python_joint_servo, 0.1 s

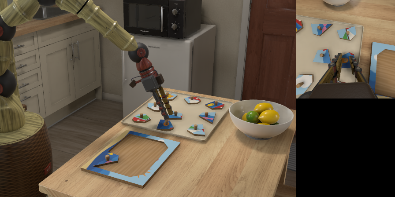R joints -17 8 36 88 -19 26 34, 680 160 69, 42 -2 -91, -3 -100 1, 26. Torso joints 31. Base. Camera 903 -1303 743, -19 91 -38, 98 20 0
arm.servo_j([-0.301, 0.140, 0.623, 1.529, -0.337, 0.456, 0.600])
arm.gripper.move(0.026)
torso.move(0.031)
base.move(0.000, 0.000, 0.000)

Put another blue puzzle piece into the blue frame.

arm.servo_j([-0.295, 0.145, 0.617, 1.533, -0.304, 0.444, 0.550])
